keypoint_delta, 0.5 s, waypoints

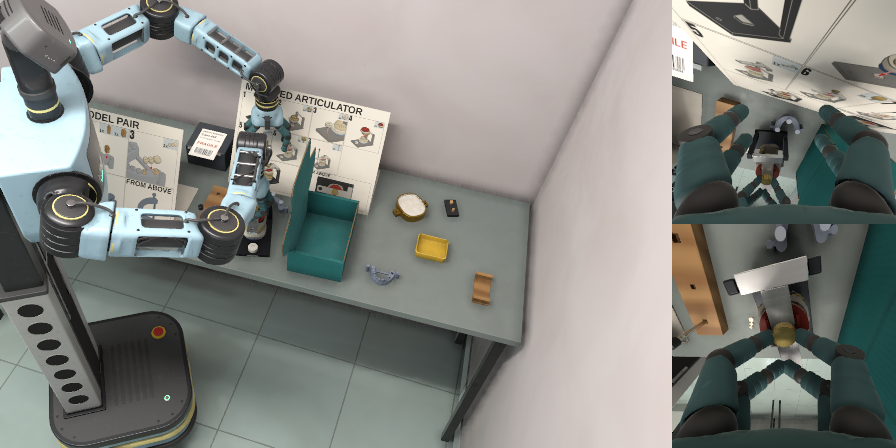R -116 1258 1064, -2 100 -8, 98 0 -21, 17, tips 18 -16 130, 19 17 130, -19 5 126, -19 -5 126. L -89 1202 1268, 1 100 0, 100 -1 8, 72, tips 19 44 131, 19 -45 131, -19 -45 131, -19 44 131. Base. Camera 2193, 6 77 64, 100 -8 0

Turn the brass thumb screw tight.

R500501500512499500482499502t501528485i500459473m500473480r500527480 L500500500496500499505500500t500500500i500500500m500500500r500500500 B500500500
